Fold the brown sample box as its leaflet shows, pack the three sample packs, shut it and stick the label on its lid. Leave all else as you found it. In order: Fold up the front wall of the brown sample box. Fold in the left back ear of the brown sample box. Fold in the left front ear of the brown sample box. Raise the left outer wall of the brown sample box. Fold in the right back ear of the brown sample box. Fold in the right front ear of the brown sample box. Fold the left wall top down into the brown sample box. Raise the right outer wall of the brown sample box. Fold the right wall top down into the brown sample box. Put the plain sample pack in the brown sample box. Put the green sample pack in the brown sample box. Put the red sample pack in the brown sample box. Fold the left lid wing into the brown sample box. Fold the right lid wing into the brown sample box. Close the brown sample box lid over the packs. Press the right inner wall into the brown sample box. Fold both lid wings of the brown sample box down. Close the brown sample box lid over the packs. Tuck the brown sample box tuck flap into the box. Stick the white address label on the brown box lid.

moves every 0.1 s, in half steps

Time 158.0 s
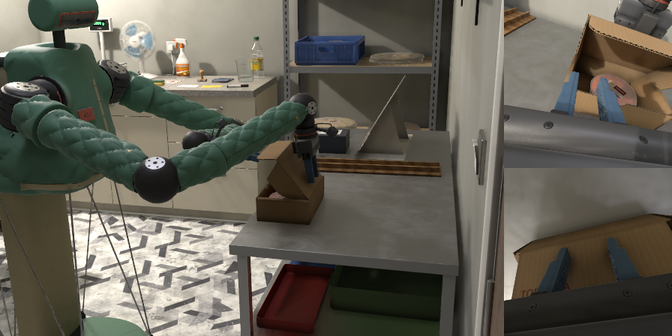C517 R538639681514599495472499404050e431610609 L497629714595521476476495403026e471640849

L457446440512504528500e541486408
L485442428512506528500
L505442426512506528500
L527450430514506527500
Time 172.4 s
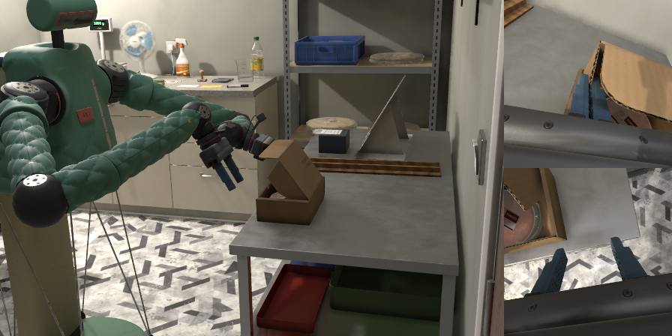C517 R482631649548586486471501404060e375605563 L526629711591536479481493402002e475632847

L521470498509498527500
L521468498507498527500e525468472
L520470496507498527500
L522470495510500528500
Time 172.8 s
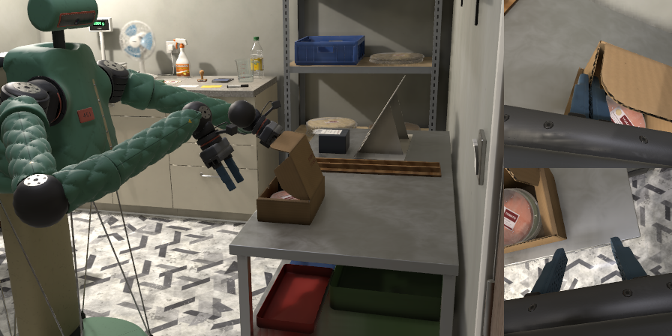C517 R482631650548587486471500404060e375605563 L531624710581557483482496402002e480625842

L524472494510500528500
L524474494507498527500
L526478495507498527500
L524480494507500527500e518476462
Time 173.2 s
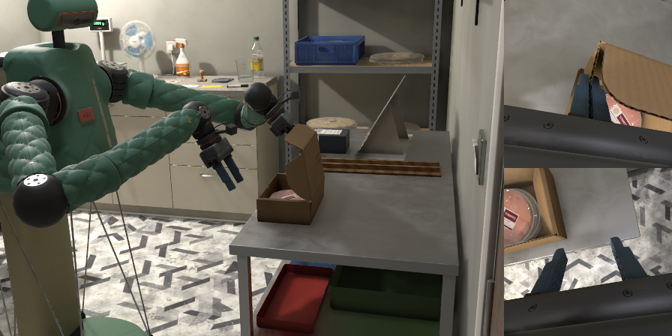C517 R482631649548587486471500404060e375605563 L537620708566574488483499401002e485620834

L514484498503500518500e511484476
Le504496485
hold
hold
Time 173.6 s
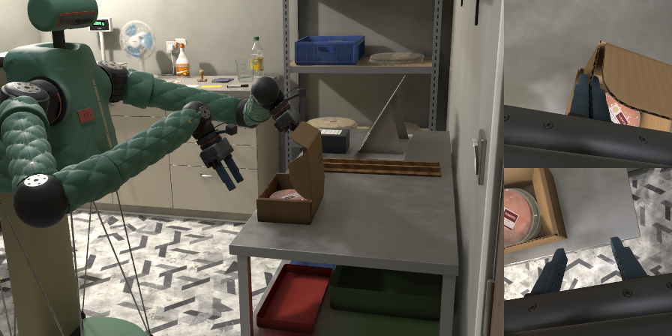C517 R482631650548587486471500404060e375605563 L538619708562578489483500401002e486617831

hold
hold
L500496504
hold
L498496505
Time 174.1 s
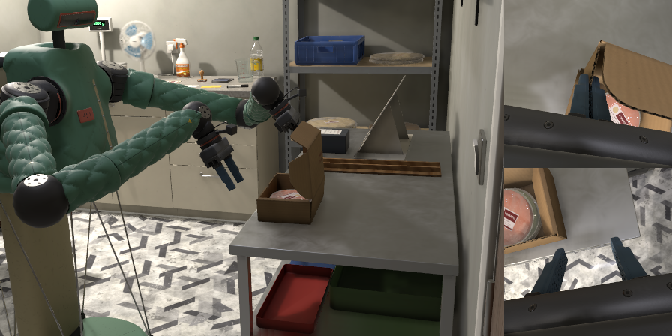C517 R482631649548587486471500404060e375605563 L538619708561578489483500401002e486617832

hold
hold
hold
R532506515500500500491
R568514527
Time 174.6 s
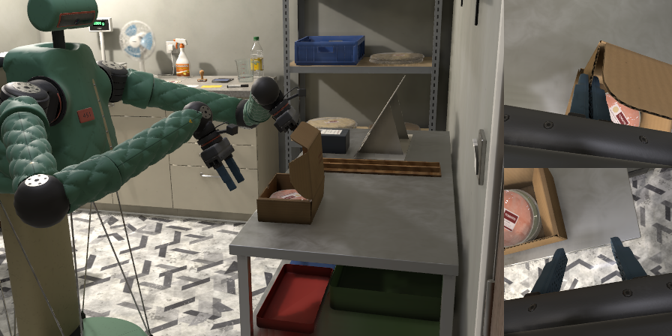C517 R484631650548587486471500404060e377606564 L538619708562578489483500401002e486617832

R586520533498498501500
R586520533e574514542
R578520530499498498500
R575522527
